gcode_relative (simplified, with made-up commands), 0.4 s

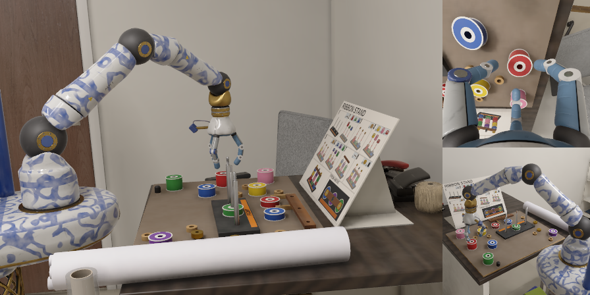R 592 169 90, 0 0 -100, 72 69 0, 69, tips 0 -42 146, 37 21 147, -37 21 146. Base. Camera 68 -1286 449, 33 92 -20, 94 -35 -5

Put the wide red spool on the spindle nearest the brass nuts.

G91 G1 X2.1 Y7.7 Z-6.2 A0.0 B0.0 C0.0 S69.0
